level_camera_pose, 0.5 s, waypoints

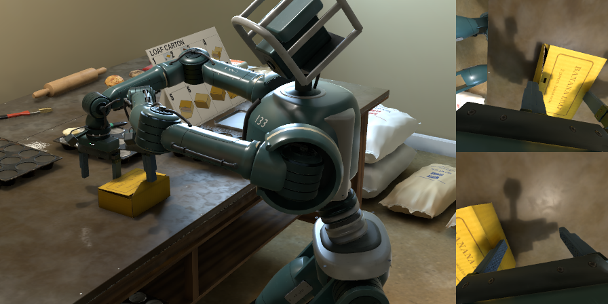R -347 811 1796, -1 100 -1, -84 -1 54, 103. L -197 763 1699, 8 100 -5, -83 10 54, 0. Base. Camera 851, 0 38 93, 100 0 0
R413703699499600499416499554103 L451691675508600495417510554000 B500500500

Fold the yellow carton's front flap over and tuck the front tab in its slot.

R412704700498600500416498554104 L449692676508600496416509554000
